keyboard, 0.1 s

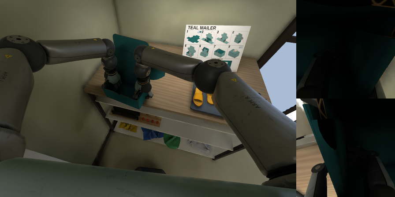R -23 625 460, 1 100 7, -91 -2 41, 10, tips 0 -16 144, 23 12 145, 0 11 145, -23 12 145. L -228 626 547, -15 98 16, -88 -21 43, 4, tips 0 14 144, 23 -9 144, 0 -8 144, -23 -7 143. Base. Head 6 54. Camera 1482, 0 82 58, 100 0 0

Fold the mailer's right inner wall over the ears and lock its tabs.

R> d1 i1 j1 x10 ring 0 0 -1 L> x4
